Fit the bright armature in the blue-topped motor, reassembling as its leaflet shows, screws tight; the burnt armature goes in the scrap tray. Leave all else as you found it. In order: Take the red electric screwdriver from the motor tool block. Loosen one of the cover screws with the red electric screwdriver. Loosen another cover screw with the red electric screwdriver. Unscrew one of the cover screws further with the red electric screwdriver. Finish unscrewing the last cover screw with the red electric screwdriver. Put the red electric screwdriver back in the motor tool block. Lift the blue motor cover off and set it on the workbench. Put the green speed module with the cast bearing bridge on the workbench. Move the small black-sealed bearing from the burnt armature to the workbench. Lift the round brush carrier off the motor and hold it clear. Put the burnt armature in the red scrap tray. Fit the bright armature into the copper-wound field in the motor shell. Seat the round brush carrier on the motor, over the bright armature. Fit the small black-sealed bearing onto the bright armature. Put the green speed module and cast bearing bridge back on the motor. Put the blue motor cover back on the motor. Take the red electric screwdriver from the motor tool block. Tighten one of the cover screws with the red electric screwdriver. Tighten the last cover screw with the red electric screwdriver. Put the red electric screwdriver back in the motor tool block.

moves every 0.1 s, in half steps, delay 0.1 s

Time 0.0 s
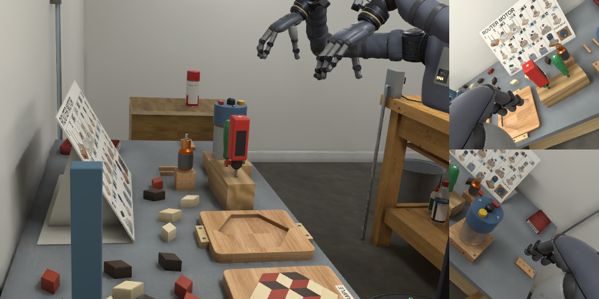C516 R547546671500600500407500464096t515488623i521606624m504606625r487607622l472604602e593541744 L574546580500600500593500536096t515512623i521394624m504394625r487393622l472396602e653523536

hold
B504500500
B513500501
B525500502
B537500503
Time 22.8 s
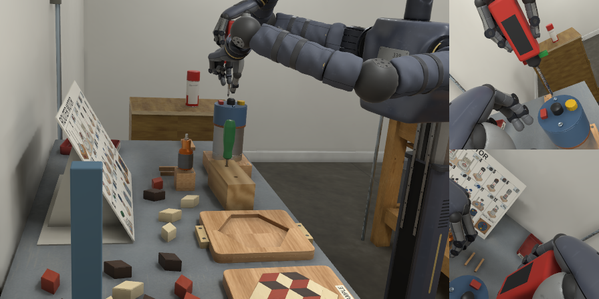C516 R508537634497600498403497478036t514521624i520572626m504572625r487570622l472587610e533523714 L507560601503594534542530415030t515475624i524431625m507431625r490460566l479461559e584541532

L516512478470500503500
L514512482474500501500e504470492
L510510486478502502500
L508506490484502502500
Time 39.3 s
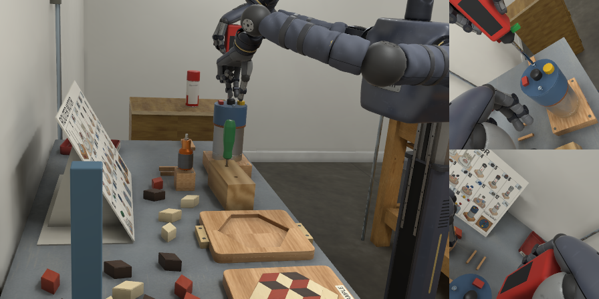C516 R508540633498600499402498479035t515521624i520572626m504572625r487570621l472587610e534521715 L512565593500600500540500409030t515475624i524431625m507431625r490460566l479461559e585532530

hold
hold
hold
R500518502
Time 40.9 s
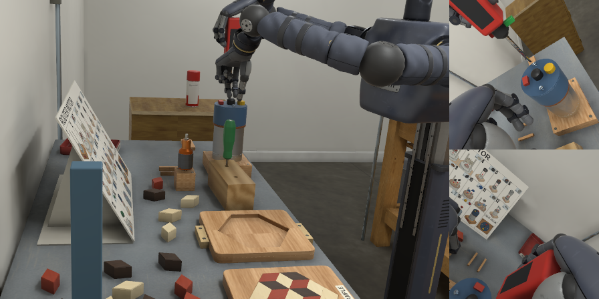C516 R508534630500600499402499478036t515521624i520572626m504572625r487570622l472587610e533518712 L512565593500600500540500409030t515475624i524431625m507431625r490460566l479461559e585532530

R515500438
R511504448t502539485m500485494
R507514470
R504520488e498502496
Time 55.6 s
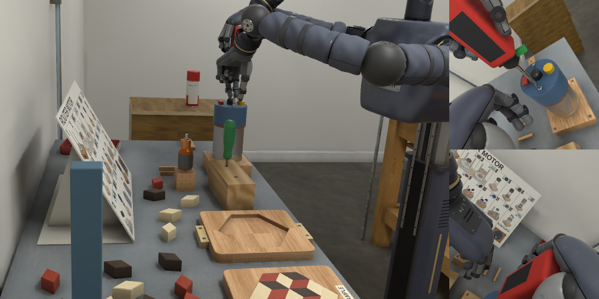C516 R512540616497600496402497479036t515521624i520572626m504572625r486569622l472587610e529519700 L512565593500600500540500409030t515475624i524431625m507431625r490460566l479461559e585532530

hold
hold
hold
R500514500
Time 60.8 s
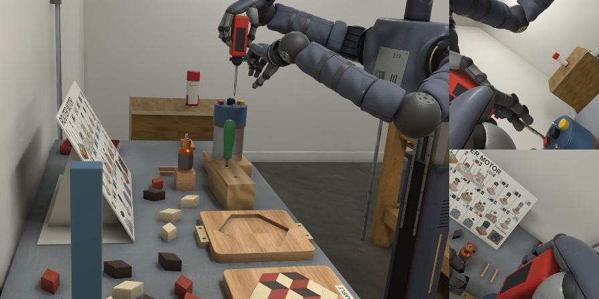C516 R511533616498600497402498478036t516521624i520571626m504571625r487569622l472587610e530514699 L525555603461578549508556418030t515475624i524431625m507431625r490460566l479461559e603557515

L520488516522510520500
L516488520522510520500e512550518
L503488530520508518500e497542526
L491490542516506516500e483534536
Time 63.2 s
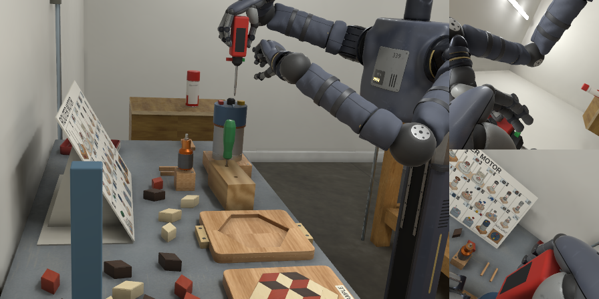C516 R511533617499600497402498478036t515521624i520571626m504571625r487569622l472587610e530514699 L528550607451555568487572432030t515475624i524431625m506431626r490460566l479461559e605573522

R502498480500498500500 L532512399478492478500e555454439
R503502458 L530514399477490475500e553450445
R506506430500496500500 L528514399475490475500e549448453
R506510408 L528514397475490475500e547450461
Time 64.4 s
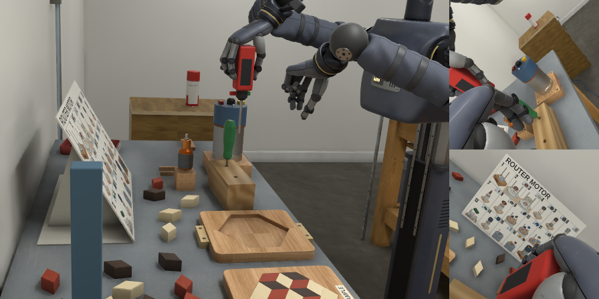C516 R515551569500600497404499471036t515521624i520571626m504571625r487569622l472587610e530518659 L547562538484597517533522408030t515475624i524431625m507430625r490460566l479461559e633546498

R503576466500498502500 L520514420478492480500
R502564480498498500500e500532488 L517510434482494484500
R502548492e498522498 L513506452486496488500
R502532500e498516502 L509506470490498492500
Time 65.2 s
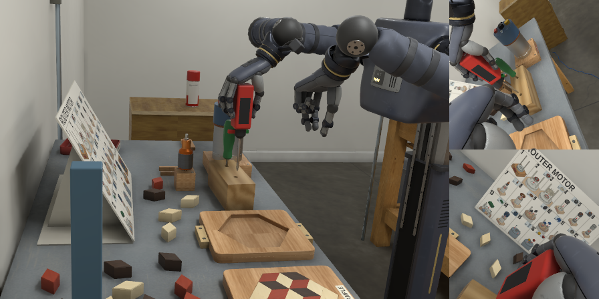C516 R515570562499600496405498469036t515521624i520571626m504571625r487569622l472587610e531528652 L553565517500600500541500409030t515475624i524431625m507430625r490460566l479461559e634542497

hold
hold
hold
R500498502 L500500502
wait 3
R500508502
R498518502
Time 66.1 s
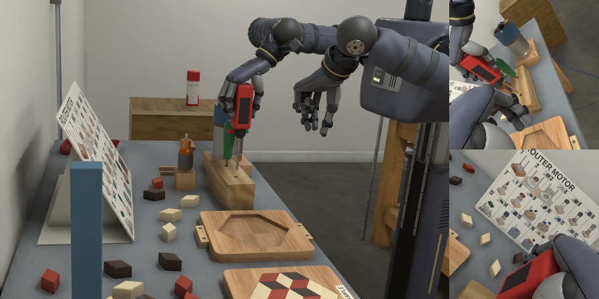C516 R515570562499600496405498469036t515521624i520571626m504571625r487569622l472587610e531528653 L553566517500600500541500409030t515475624i524431625m507430625r490460566l479461559e634542497

R498520502
R500516502
R502510500
R502502500
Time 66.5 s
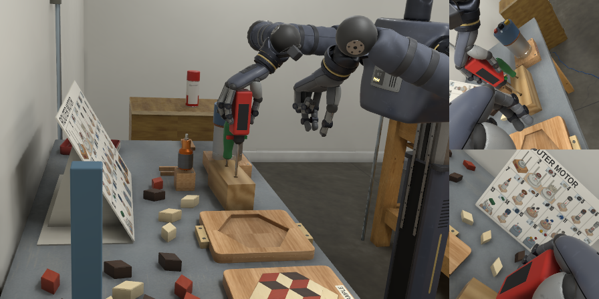C516 R514574562499600496405498469036t515521624i520571626m504571625r487569622l472587610e530531653 L553566517500600500541500409030t515475624i524431625m507430625r490460566l479461559e634542497

hold
R500496502
hold
hold
R502516500
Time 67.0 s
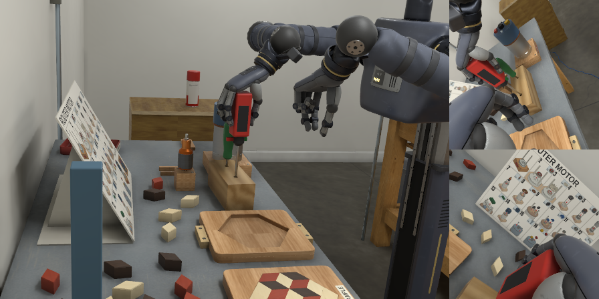C516 R514575562499600496405498469036t515521624i520571626m504571625r487569622l472587610e530531653 L553566517500600500541500409030t515475624i524431625m507430625r490460566l479461559e634542497

R502536500
R500548500
R500550500e500520502
R500542502
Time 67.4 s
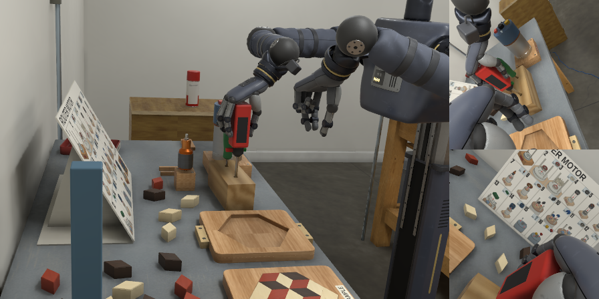C516 R514584562499600496405498469036t515521624i520571626m504571625r487569622l472587610e530535653 L553566517500600500541500409030t515475624i524431625m507430625r490460566l479461559e634542497

R500528500
R500514500
hold
hold
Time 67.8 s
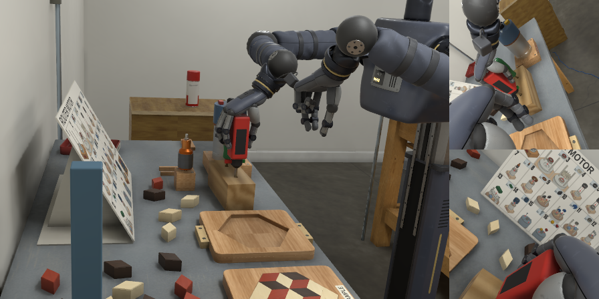C516 R514589562499600496405498469036t515521624i520571626m504571625r487569622l472587610e530538653 L553565517500600500541500409030t515475624i524431625m507430625r490460566l479461559e634542497

hold
R502498502t501521495i499488497m501493498r501496499
Rt499500500i500499500m500499500r500499500l500501500
Rt500499500i500501500m500501500r500502500
Rt500498500i500503500m500503500r500503500l500503499
Rt500497500i500504500m500504500r500504500l500504499
Rt500493500i500507500m500508500r500510500l500507497
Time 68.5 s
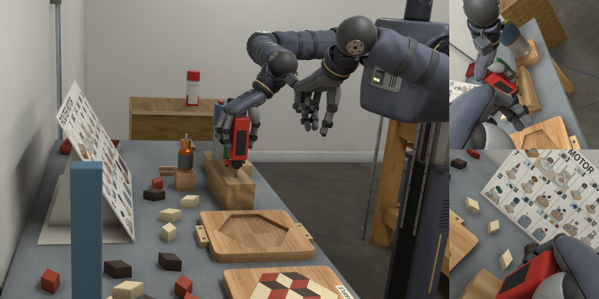C516 R514590562499600496405498469040t516518625i520573626m504573625r487571622l472588610e530538653 L553566517500600500541500409030t515475624i524431625m507430625r490460566l479461559e634542497

Rt499487500i500513500m500514500r500514500l500512495
Rt499490500m500510500r500513499
Rt500495500i501506500l500507497
Rl500501500
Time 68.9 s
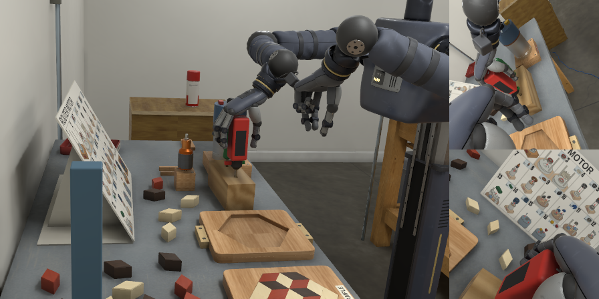C516 R514589562499600496405498469064t515507625i520586626m505586625r487585622l472598605e530538653 L553565517500600500541500409030t515475624i524431625m507430625r490460566l479461559e634542497

R500492500l500498501
R500476500l500496502
R500456500l500495502
R500436502l500495502
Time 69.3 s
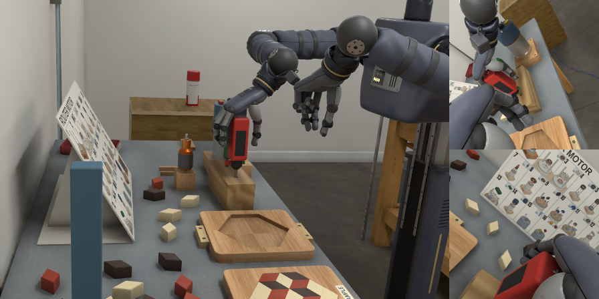C516 R514588562499600496405498469066t515506625i521587626m505587625r487588621l472599605e530537653 L553565517500600500541500409030t515475624i524431625m507430625r490460566l479461559e634542497

R500428502l500495502
R500428500l500496502e502458498
R500436500e504458494
R502446500 Le500498500
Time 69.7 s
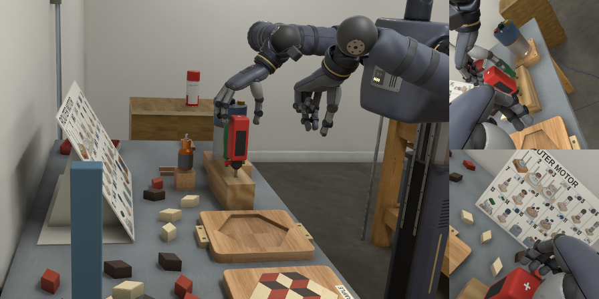C516 R514572562499600496405498469066t515506625i521587626m505587625r487588621l472592608e530530653 L553565517500600500541500409030t515475624i524431625m507430625r490460566l479461559e634542497

R502464500
hold
hold
R498500500
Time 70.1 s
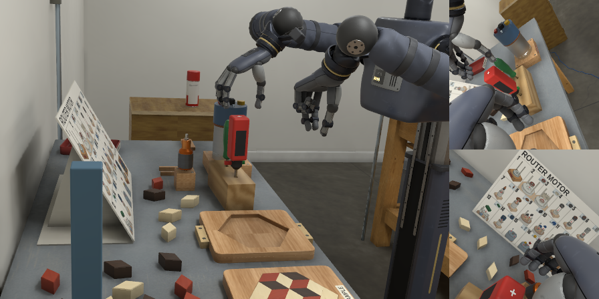C516 R515564562499600496405498469066t515506625i521587626m505587625r487588621l472590609e531525653 L553565517500600500541500409030t515475624i524431625m507430625r490460566l479461559e634542497

hold
Ri500501500
Rt500496500i500506500m500504500r500493499l500498500
Rt500489500i501512500m500510501r501470489l502481502
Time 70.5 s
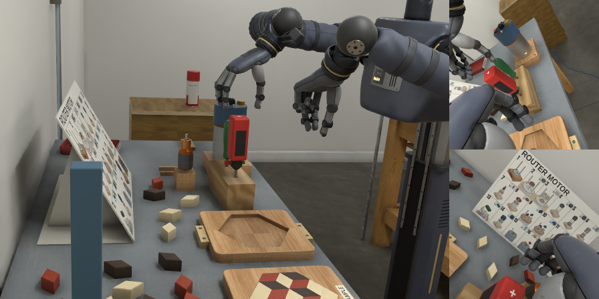C516 R514564562499600496405498469066t515506625i521587626m505587625r487588621l472590609e531525653 L553566517500600500541500409030t515475624i524431625m507430625r490460566l479461559e634542497

Rt500484499i502515499m501515500r502455466l506456488
Rt500486498i502509499m502515500r503463451l507453463
Ri501506498r502484459l504473451
Ri501503499l501494467
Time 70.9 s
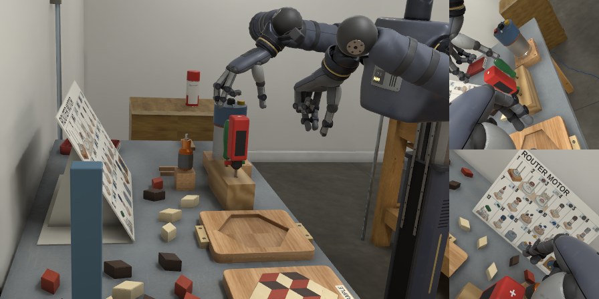C516 R514564562499600496405498469093t515492624i523602625m505599626r489548598l477554605e531525653 L553565517500600500541500409030t515475624i524431625m507430625r490460566l479461559e634542497

hold
Rr500500498l500500498
Rl500500498
R500500506500496500500t500514501i500488501m500492499l500501497 Lt500502500i500499500m500499500
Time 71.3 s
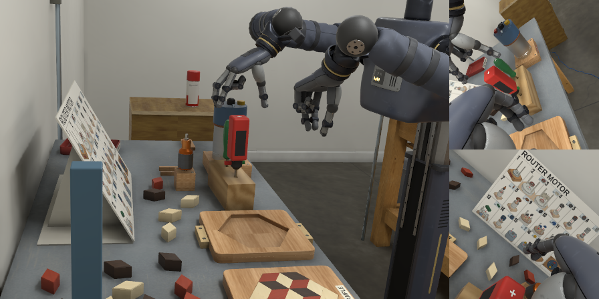C516 R514564562499600496405498469096t515488623i524606624m506606626r490540566l479538563e531525653 L553565517500600500541500409030t515475624i524431625m507430625r490460566l479461559e634542497

R500500518500490500500t500517501i500485501m500488499
R497502532500480500500t500515501i500487500m500488500
R497502546500472500500t500513500i500488500m500487500
R495502554502468500500t500514500i500487500m500487500
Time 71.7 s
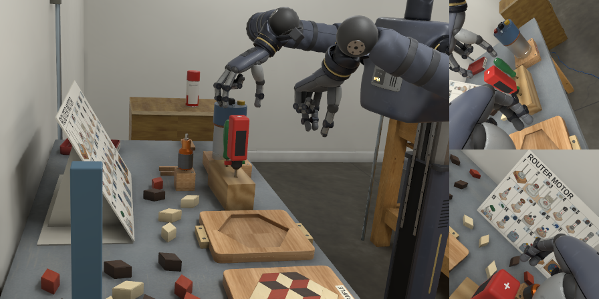C516 R514565566499600496408498462075t515503624i524591625m506595625r490540566l479539560e529525658 L553566517500600500541500409032t514477624i524430625m507430625r490460566l479461559e634542497

R495502556502464500500t500513500i500487500m500488500 L500500502
R497502556500462500500t500511500i500488500m500488500 L496500510
R497504558500464500500t500508500i500495500m500488500 L487500528
R495504560502464500500t500502500i500495500m500495500 L477500552500498500500
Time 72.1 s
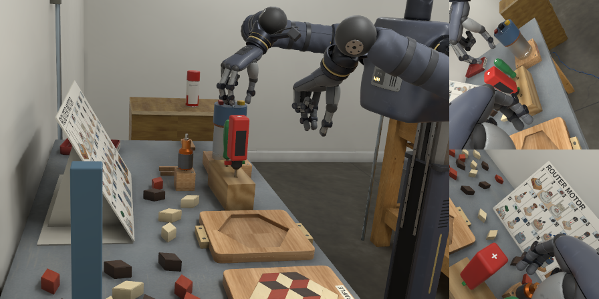C516 R513565578500600497421498439044t515518624i524576625m506579625r490540566l479539560e526528675 L552566518500600500541500409033t514477624i524430625m507430625r490460566l479461559e633542497

R495502560502464500500t500502500i500497500m500495500 L466500573500496500500
R495504558500464500500t500503500m500499500l500500499 L458500589500496500500e462496511
R495504558500462500500t501514497i499493499m500493498r500500498l500500498 L456498595500496500500e454494515
R495502558500462500500t500503500i500498500m500498500r499500500l500500499 L456498597500494500500
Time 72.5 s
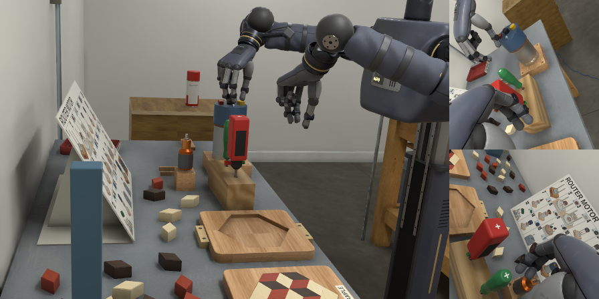C516 R512566592500600498444498417032t515524624i524570625m506571625r490540566l479539559e526532691 L544566535500600500543500410033t514477624i524430625m507430625r490460566l479461559e626542499

R497502556502464500500t500497500i500501500m500500501r500500501l500500501 L456500597500494500500
R497504556502464500500t499493501 L454500597500494500500
R495504558502462500500 L454500597
R495504558500462500500 L454498597502496502500
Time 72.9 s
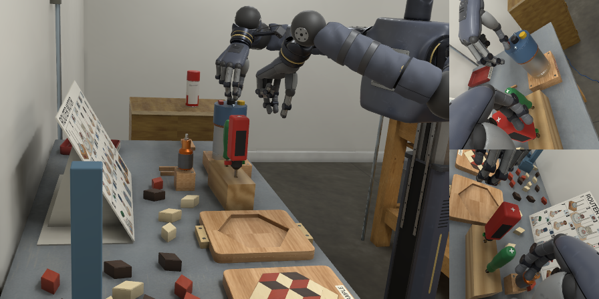C516 R511567603500600499466499406030t515525624i524570625m506570625r490540566l478539560e529535705 L536566554501600499547499412033t514477624i524430625m507430625r490460566l479461559e613542505

R495502558500464500500 L456498597502494502500e439492541
R497502556502464500500 L458500595500494502500e439488545
R497502554502464500500e513502530 L458500591500496502500e441488549
R497504548502468500500 L460500581500496500500
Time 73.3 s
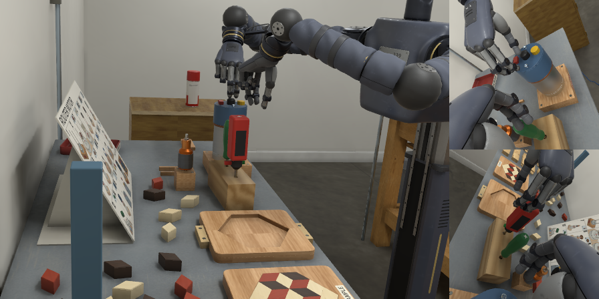C516 R510567617500600499497499400032t515524624i524570625m506570626r490540566l478539560e533537714 L524565578500600500550500414033t514477624i524430625m507430625r490460566l479461559e599541514

R495504540502474500500 L466500569500496500500
R497504530502480500500 L475498553
R500504522502486500500 L483498538502498502500
R502504512500492500500 L492500522
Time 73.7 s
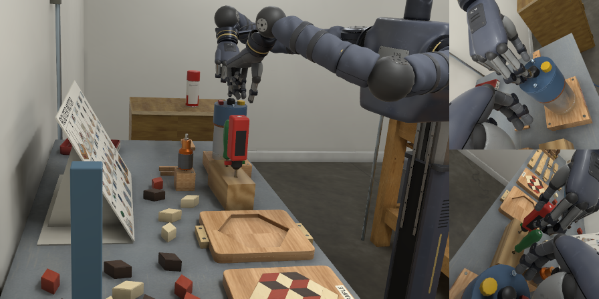C516 R509568626500600500515500401032t515523624i524570625m506570626r490540566l478539560e535538719 L517565592501600500552500415033t514477624i524430625m507430625r490460566l479461559e589539524

R500502504
hold
L500500500
hold
hold
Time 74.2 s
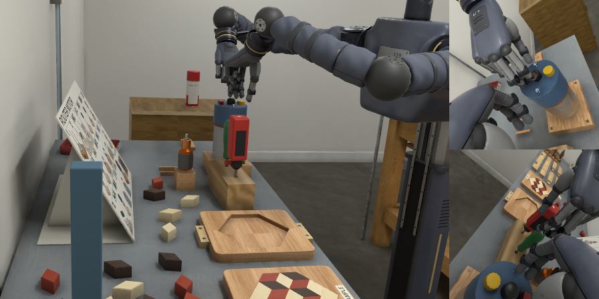C516 R509569627500600500517500401032t515523624i524570625m506570626r490540566l478539560e535538720 L517565594500600500552500415033t514477624i524430625m507430625r490460566l479461559e588539526

R502500500
L502500498
hold
hold
hold
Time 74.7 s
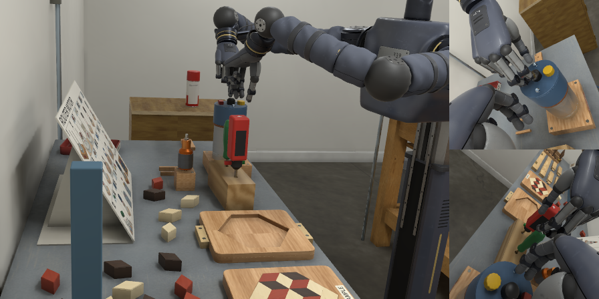C516 R510569627500600500517500401032t515523624i524570625m506570626r490540566l478539560e535538720 L517565594500600500552500415033t514477624i524430625m507430625r490460566l479461559e588539526

R500514500
R500528500500498498500
R500530500
R500522500
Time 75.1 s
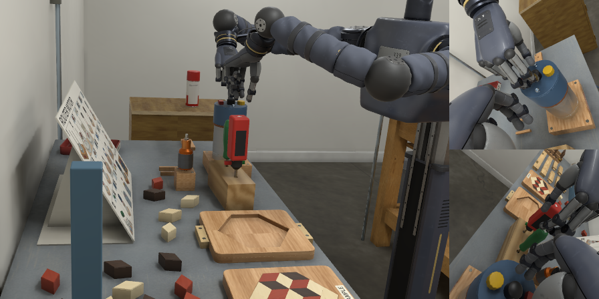C516 R510571627500600500517500402032t515523624i524570625m506570626r490540566l478539560e535540720 L517565594500600500552500415033t514477624i524430625m507430625r490460566l479461559e588539526

R502512500
R502504500 L500498500
hold
hold
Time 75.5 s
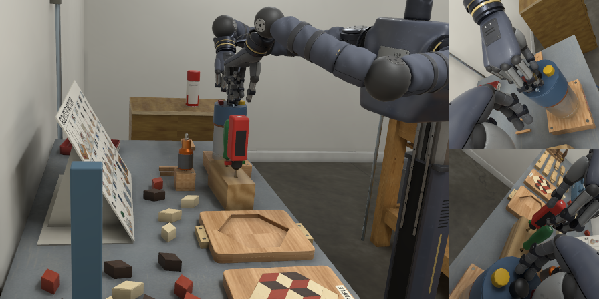C516 R510575627501600500518500402032t515523624i524570625m506570626r490540566l478539560e536541720 L517565594500600500552500415033t514477624i524430625m507430625r490460566l479461559e588539526

hold
hold
hold
R500500498
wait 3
Rt500505500i500496500m500495500
hold
R500500500502500500500i500496500m500494500
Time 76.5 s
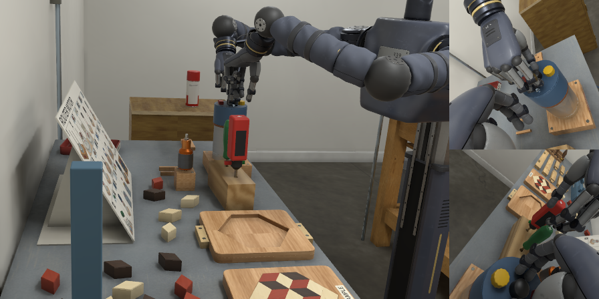C516 R510575626500600500518500402030t515524624i524569625m506569626r490540566l478539560e536541720 L517565594500600500552500415033t514477624i524430625m507430625r490460566l479461559e588539526

Rt500503500i500496500m500494500
Rt500498500i500496500m500495500
Ri500496500m500494500
R500500500i500495500m500500499
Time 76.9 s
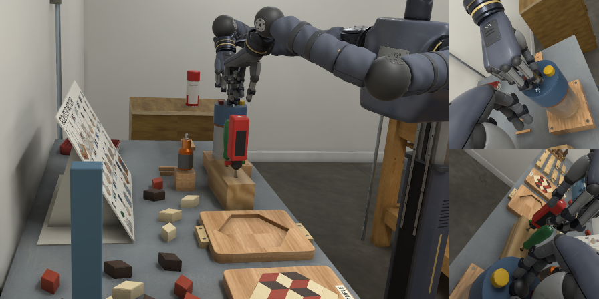C516 R510575626500600500518500402021t515527624i524564625m506562626r490540566l478539560e535541719 L517565594500600500552500415033t514477624i524430625m507430625r490460566l479461559e588539526

Ri500495500
Ri500495500
Rt500501500i500499500m500499500
Rt500506499i499498499m500497500r500500499l501500499
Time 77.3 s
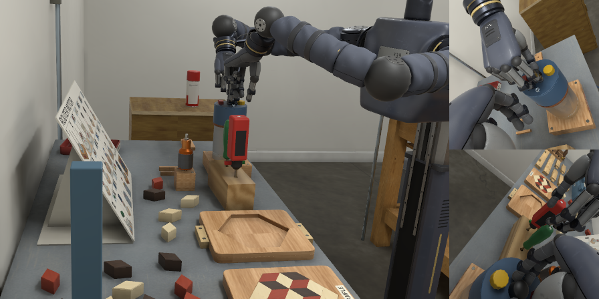C516 R510575626500600501518500402020t515525624i524559626m506562625r490540566l478539560e535541719 L517565594500600500552500415033t514477624i524430625m507430625r490460566l479461559e588539526

Rt501509498i499497498m500496499r500500497l501500497
hold
Rt501509498i499496498m500496498r500500497l501500497
Rr500500497l501500497
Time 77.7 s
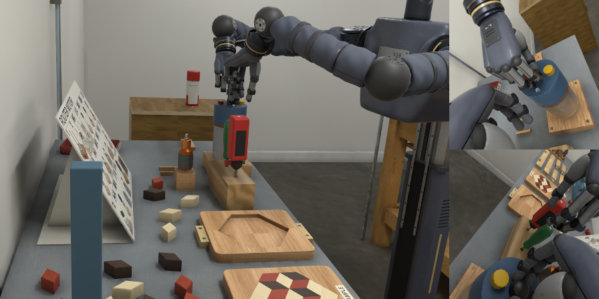C516 R510575627500600501518500402017t515527624i524559625m506560625r490540564l479539557e535541719 L517565594500600500552500415033t514477624i524430625m507430625r490460566l479461559e588539526

Ri499495499r500500497
Rr500500497l500500498
Rr500500497l500500498
R500490500
